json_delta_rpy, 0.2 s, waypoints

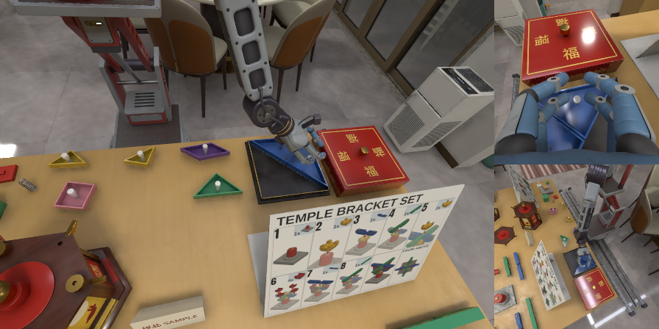R 606 630 87, 17 77 -62, 97 -22 -1, 22, tips 18 -19 147, 18 19 147, -18 19 146, -18 -20 146. Base. Camera 955 274 623, -51 21 -83, 21 97 11

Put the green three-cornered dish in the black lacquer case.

{"arm": {"position": {"x": 6.2, "y": -40.1, "z": 37.7}, "rotation": {"roll": -0.3, "pitch": 0.2, "yaw": -17.2}, "grip": 0.17, "thumb": {"thumb_x": 0.0, "thumb_y": 0.5, "thumb_z": -0.4}, "index": {"index_x": 0.0, "index_y": 0.1, "index_z": -0.1}, "middle": {"middle_x": 0.0, "middle_y": 0.7, "middle_z": 0.1}, "ring": {"ring_x": 0.0, "ring_y": -0.4, "ring_z": 0.3}}}
